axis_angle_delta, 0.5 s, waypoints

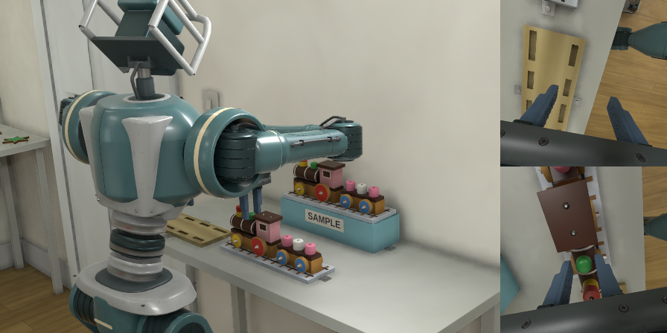R 359 25 110, 0 0 -100, -100 10 0, 32. L 289 232 112, 0 0 -100, -100 10 0, 70. Base. Camera -914 -1175 762, 70 66 -29, 67 -74 -6

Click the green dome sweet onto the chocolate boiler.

right position: -1.3 -6.2 3.7; rotation: -0.07 -1.00 0.02 0.5; gripper: 6.8
base: 0.0 0.0 0.0
